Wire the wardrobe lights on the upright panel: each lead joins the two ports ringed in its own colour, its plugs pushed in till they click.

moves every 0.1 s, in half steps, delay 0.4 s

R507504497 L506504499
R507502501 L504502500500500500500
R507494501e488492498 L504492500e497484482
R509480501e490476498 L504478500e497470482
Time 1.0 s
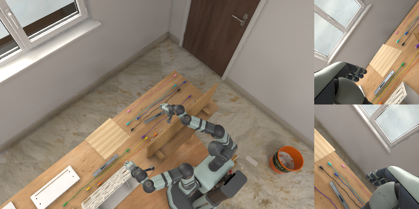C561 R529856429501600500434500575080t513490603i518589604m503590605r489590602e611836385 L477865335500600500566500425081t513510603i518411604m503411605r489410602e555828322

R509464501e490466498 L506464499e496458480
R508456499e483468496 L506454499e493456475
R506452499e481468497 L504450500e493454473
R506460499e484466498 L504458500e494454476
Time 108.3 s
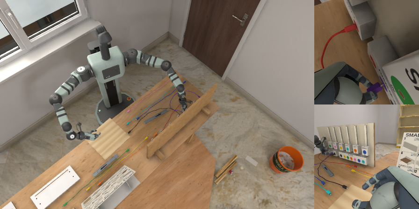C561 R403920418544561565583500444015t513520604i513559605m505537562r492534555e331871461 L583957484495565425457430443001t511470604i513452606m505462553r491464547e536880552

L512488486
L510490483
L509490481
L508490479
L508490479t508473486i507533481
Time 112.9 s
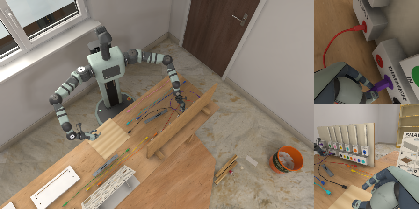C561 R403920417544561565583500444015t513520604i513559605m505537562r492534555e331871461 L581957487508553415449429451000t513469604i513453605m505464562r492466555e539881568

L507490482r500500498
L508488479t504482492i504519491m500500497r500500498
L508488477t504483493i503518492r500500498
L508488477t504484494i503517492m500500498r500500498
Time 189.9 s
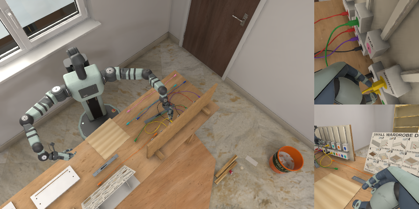C561 R363920379544562565583500444015t512521604i513559605m505537562r492534555e286878422 L546928456505558418446433449010t510475604i513443605m506462554r492464549e496883537

L403516466501548471500r500501502
L404524465500546470500
L405530462500546470500
L405538462500548470500
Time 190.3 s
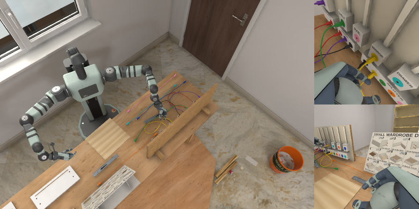C561 R363920379544562565583500444015t512521604i513559605m505537562r492534555e286878422 L527927451491560420419449471015t512479604i513441606m506463560r492465554e495884544

L407544461500548470500
L412556462500546470500e501534476
L417564464501546471500
L431572471500542474500
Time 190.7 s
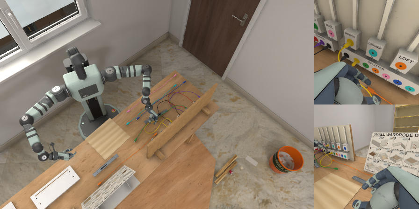C561 R363920379544562565583500444015t512521604i513559605m505537562r492534555e286878422 L507932442478564426405469501015t512480604i513441606m506463562r492466555e496886543

L449570476499536477500
L468558486499526483500
L482540494500516489500
L491522499
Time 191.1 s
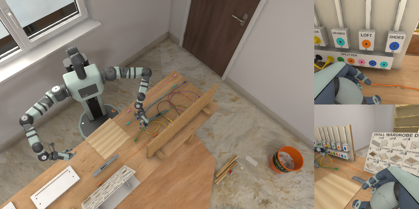C561 R363920379544562565583500444015t512521604i513559605m505537562r492534555e286877422 L489945435470571436406490533015t512480604i513441606m506463562r492466555e496893538

L496506502499502498500
hold
L501498502
L499500498t500499500i500502500
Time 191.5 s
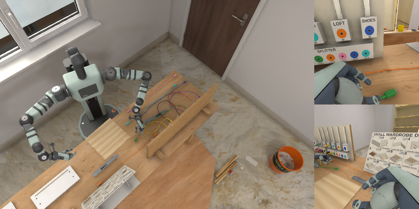C561 R363920379544562565583500444015t512521604i513559605m505537562r492534555e286877422 L483957432468575442412500548015t512480604i513441606m506463562r492466555e495897536

L494510485t500497500i500504499
L488522472500502500500t501492499i501509498m500500499r500500499
L485534470500504500500t500501500i500501500m500500501r500500501
L486536473500504500500t500501500
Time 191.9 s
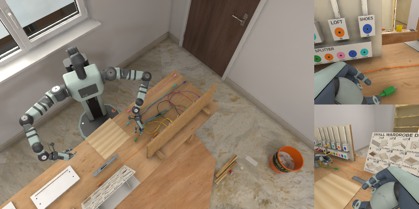C561 R363920379544562565583500444015t512521604i513559605m505537562r492534555e286877422 L483957432468575442413500548015t512480604i513441606m506463562r492466555e495897535

L490532482i499496501r500500501
L493524490498502501500t500500501i500501500
L496518495t500496500i500505500
L497512499t500495500
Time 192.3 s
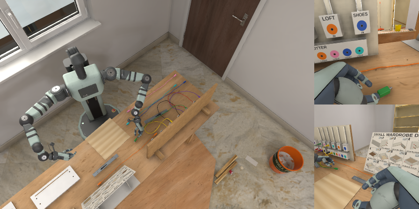C561 R363920379544562565583500444015t512521604i513559605m505537562r492534555e286877422 L480963426467575442413500550009t513476604i513447605m506463562r492466555e494901528

L498506501t500494500i500505500
Li500505500
Lt499495500i501506500
Lt499495500i501506500
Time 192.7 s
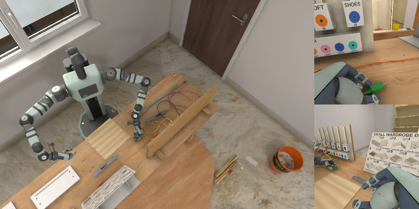C561 R363920379544562565583500444015t512521604i513559605m505537562r492534555e286877422 L479967424466574442414500551009t513477605i513447605m506463563r492466556e494904526

L499504503t499495498i501505498
L499492503t500489496i502511495m500500498r500500498
L502476504t501483493i503517492m500500497
L509450505500492504500t501485495i502514494r500500497
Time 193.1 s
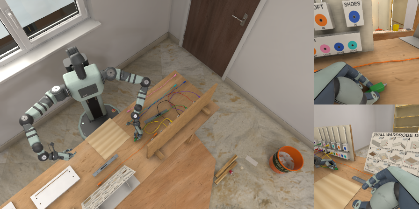C561 R363920379544562565583500444015t512521604i513559605m505537562r492534555e286877422 L479967424466574442414501551004t514473605i513450606m506463563r492466556e494904526

L516432513500482511500t501491497i501509497m500500497
L532420519501470517500t500493498i500507498m500500497r500500498e508468518
L547420523499462524500r500500498e506470519
L559432527501456528500t501491497i501509497m500500497r500500498
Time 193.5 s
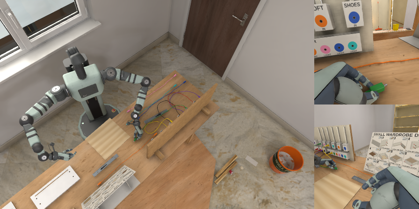C561 R363920379544561565583500444015t512521604i513559605m505537562r492534555e286877422 L480964424466574442414500551001t513471604i514452605m506463561r492466554e494901527

L562446528499454529500t501492498i501508497r500500498
L564458527499454529500t502491497i502510496m500500497r500500498
L565468529499454529500t501493498i501508497r500500498
L562476528501454528500t501492498m500500498r500499498
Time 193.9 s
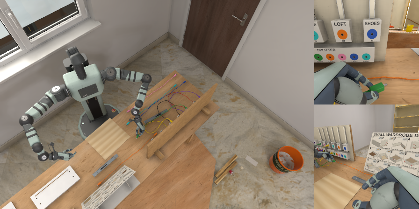C561 R363920379544562565583500444015t512521604i513559605m505537562r492534555e286877422 L487948427470569434405487530002t513472604i513451606m506463558r492466552e496894531

L562482528501454528500i501507498m500499498
L559490525499454529500
L560496524499454529500
L558502523499454529500r500499499
